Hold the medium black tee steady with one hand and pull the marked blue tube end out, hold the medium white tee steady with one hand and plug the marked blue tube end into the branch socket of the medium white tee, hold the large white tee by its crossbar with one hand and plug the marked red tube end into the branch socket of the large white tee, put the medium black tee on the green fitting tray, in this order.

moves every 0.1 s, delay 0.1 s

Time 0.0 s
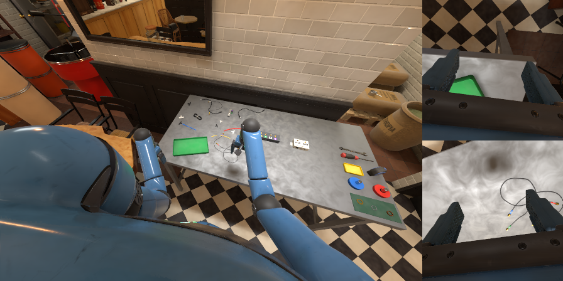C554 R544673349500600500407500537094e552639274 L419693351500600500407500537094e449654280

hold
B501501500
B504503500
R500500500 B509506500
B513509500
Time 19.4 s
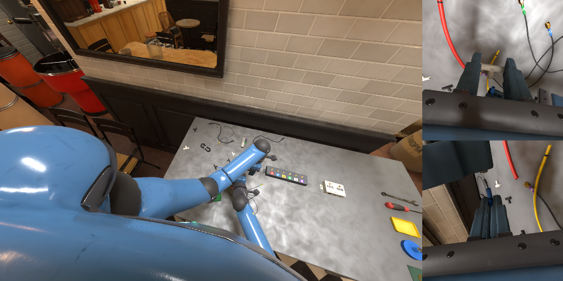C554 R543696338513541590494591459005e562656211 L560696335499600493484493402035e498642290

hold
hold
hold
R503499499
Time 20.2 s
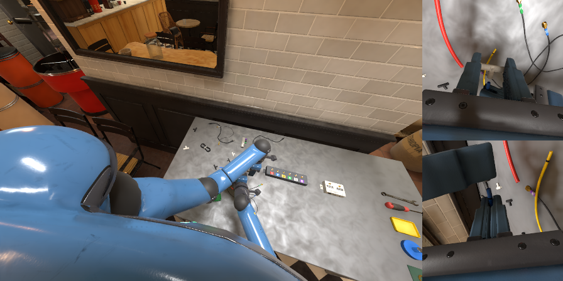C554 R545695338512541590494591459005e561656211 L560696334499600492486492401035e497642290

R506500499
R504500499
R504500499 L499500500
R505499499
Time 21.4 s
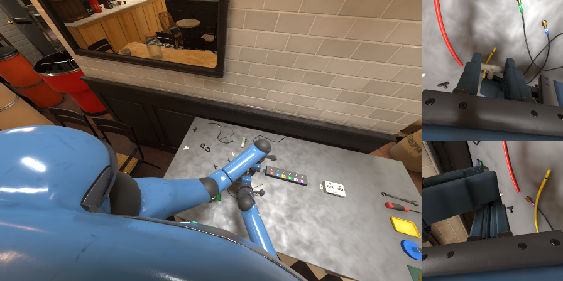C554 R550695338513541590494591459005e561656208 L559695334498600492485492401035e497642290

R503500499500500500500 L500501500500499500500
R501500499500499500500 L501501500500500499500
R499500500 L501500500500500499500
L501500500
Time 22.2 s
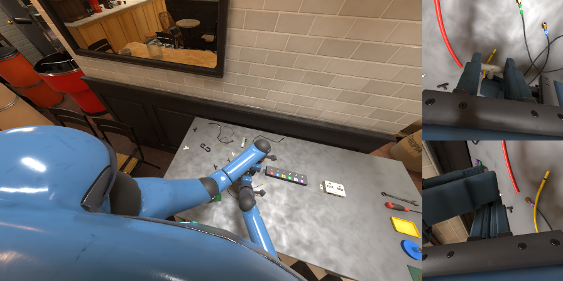C554 R550696337512541590494591459005e561656208 L560696334499600492486492401035e497642290

R500499500500500500517 L500500500
hold
hold
hold
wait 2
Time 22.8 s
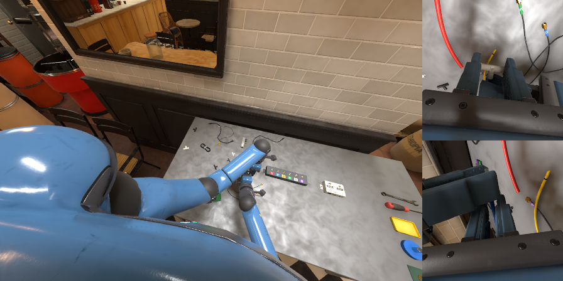C554 R551695338512541590494591459021e561656208 L560696334499600492486492401035e497642290

hold
hold
R496497494
R493494487499500500500
R495493477496500500500 L501501501501501500500
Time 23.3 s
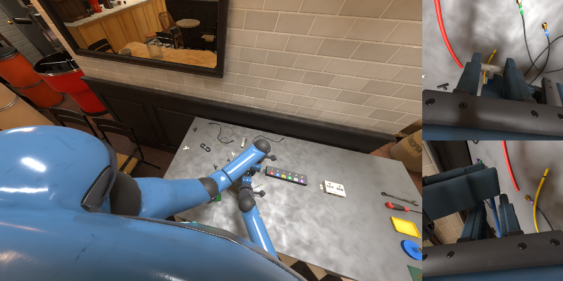C554 R549695336512542590494591459022e561656207 L560696334499600492486492401035e497642290

R503493469492500501500 L503505504502503500500
R520498466486500502500 L508515510504507499500
R535503468480500503500 L512524515506510498500
R544507471477500504500 L510529513505508499500
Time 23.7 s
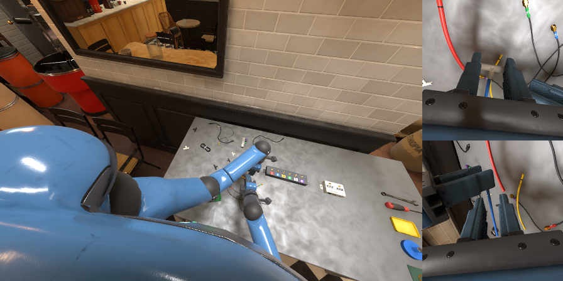C554 R555693323512556582492583444022e564654198 L562701337499600496479496402035e499641291

R547508472476500504500 L506529509503505499500
R540507476479500503500 L503525504
R531505481484500502500 L500520501
R520503488489500501500 L499513500
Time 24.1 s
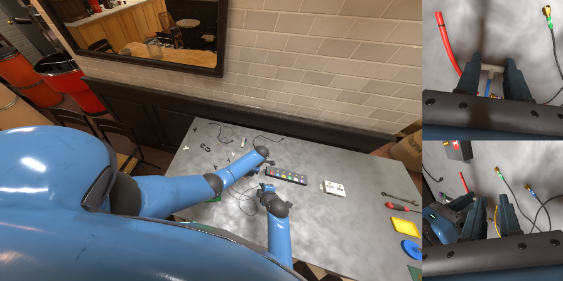C554 R573696311508580560489560421022e555654197 L564713340500600500472500404035e502638293

R511502494 L500507500500500500510
R505501498498501500500 L500503499500500500508
hold
L500500500
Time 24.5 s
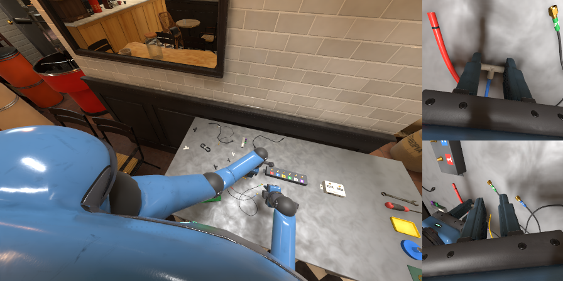C554 R577697309507584554488554417022e553654200 L564716340500600500472500404037e502638293

hold
hold
hold
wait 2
L500492500500500500511
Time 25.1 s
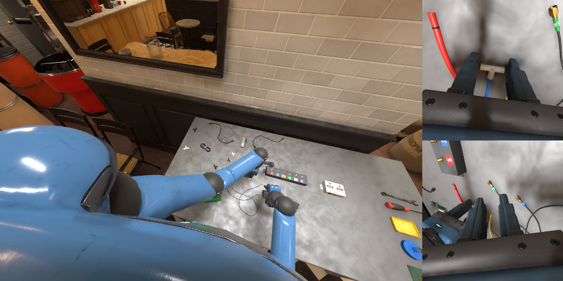C554 R577697309507584554488554417022e553654200 L564716340500600500472500404043e502638293

L498483500
L492472503500502500500
L483465506500505500500
L470468512500509500500
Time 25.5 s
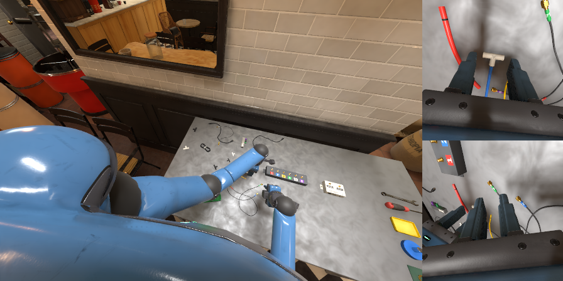C554 R577697309507584554488554417022e553654200 L562707341500600500470500405053e500640292

R500500501 L457477517500512501500
R499500507497500500500 L448488521500514501500
R499500515494500501500 L444497523499516501500
R499501530490499501500 L443501524499516501500
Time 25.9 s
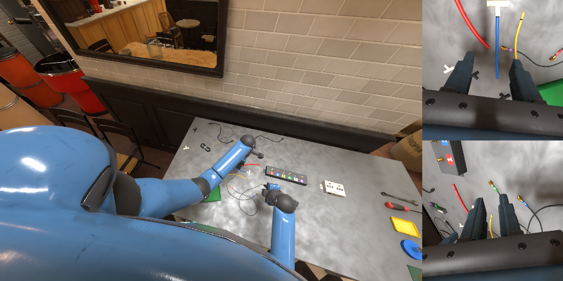C554 R577697312507585551488552415022e554655203 L543698349500600501453501412054e489645291

R499502544485499502500 L443501524500516500500
R499502553481499503500 L443501524500516500500
R498501557480499503500 L444501523500516501500
R498500555481500502500 L447501522500515501500
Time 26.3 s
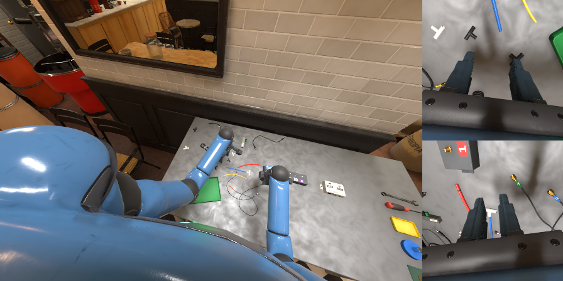C554 R576698331504595530488530405022e560656231 L518698359501600500433501426054e478649290

R498500550482500502500 L449500521500515501500
R498503541485499502500 L448499520500515501500
R498508533489499502500 L446500521500515501500
R499513521493500502500 L444500522501516500500
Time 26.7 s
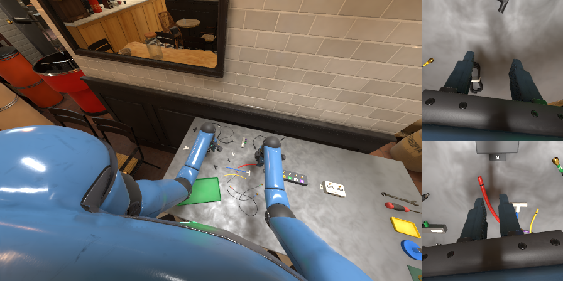C554 R575699351501600505489505401022e564644266 L495698367500600500418500443054e470650292

R500515510497500501500 L444499522501516500500
R500513502499500500500 L445499522500516501500
R500508500 L446499522500515501500
R500503500 L454503518500513501500
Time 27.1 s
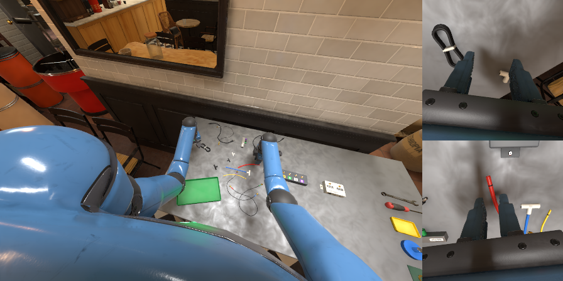C554 R575705356500600499488499401022e565636277 L470698377501600500406500465054e463649297

L464507515501510501500
R500501499 L477512510501507500500
L489515505500504500500
L496513501
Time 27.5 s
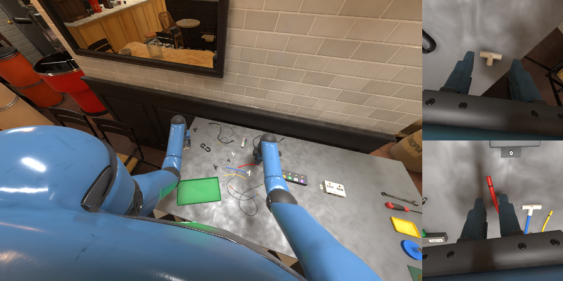C554 R575706356500600500488500401022e565636277 L456703382501600500402501478054e458646302

L499508500
hold
hold
L500500500
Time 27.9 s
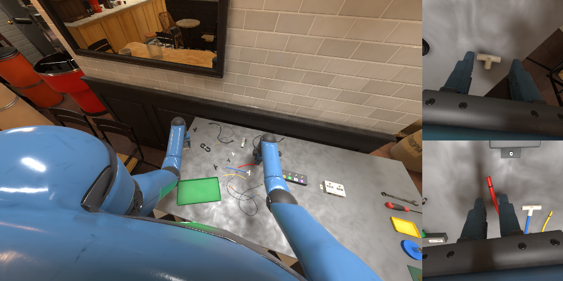C554 R575706356500600500488500401022e565636277 L455706383500600500402500478054e457646303

hold
hold
R499505500500498500500 L501505501500499500500
R498513500500495500500 L503513503500498500500
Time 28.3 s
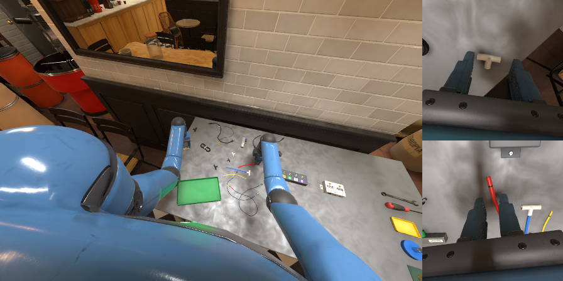C554 R575706356500600500489500401022e565636277 L455706383500600500402500478054e457646303

R498518500500496500500 L503518503501498500500
R500519500500498500500 L501519501
R500515499 L500516500
R500509500 L500510500500500500500
